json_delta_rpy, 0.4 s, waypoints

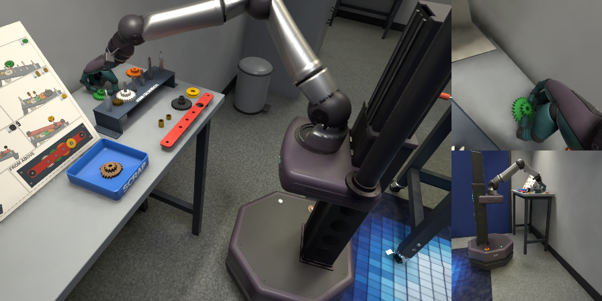R 736 66 826, 0 0 -100, 99 11 0, 17, tips 16 25 106, 17 69 107, 6 44 74, -10 40 66, -21 39 59. Base. Camera 229 742 1357, 11 -72 -68, -96 -25 10

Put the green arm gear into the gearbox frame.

{"arm": {"position": {"x": 0.1, "y": 0.0, "z": 0.0}, "grip": 0.10, "thumb": {"thumb_x": 0.9, "thumb_y": 5.0, "thumb_z": 0.1}, "index": {"index_x": -0.1, "index_y": -4.1, "index_z": 0.1}, "middle": {"middle_x": 0.0, "middle_y": 0.0, "middle_z": 0.1}, "ring": {"ring_x": 0.0, "ring_y": 0.1, "ring_z": 0.0}, "little": {"little_x": 0.2, "little_y": -0.1, "little_z": 0.1}}}
